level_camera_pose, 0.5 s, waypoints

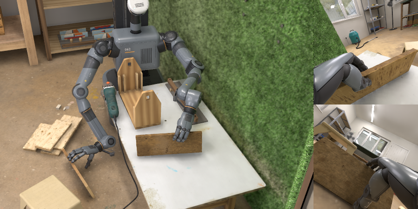R -425 1630 1633, -58 65 -49, -53 -76 -37, 96, tips 16 -14 120, 30 115 118, 6 116 120, -19 115 117. L 115 1297 1494, -36 92 -13, 5 16 99, 10, tips 17 -31 124, 25 -58 124, 6 -57 124, -13 -56 121. Base. Camera 1711, 1 59 81, 100 -1 0
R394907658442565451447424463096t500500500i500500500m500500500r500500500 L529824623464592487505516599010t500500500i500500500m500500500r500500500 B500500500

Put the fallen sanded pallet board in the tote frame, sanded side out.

R400907664448571452445429456096t500495498i499493503m500494502r500495502 L529824623464592487505516599000t504464483i499517493m500515492r499503499
